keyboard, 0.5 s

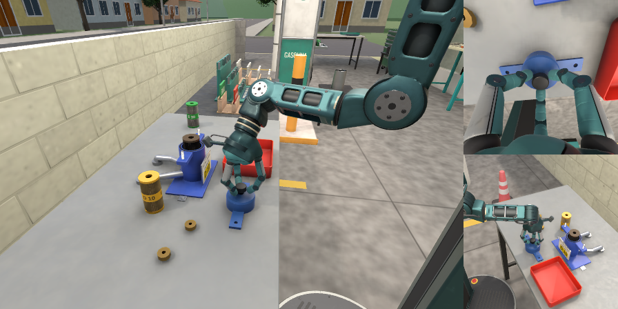R 28 400 537, 0 100 0, 73 0 69, 31, tips 0 -25 153, 20 12 153, -20 12 152. Base. Camera 461, 0 49 87, 100 -1 0

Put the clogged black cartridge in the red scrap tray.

> z14 thumb 0 -3 0 index 2 2 0 middle -4 2 0
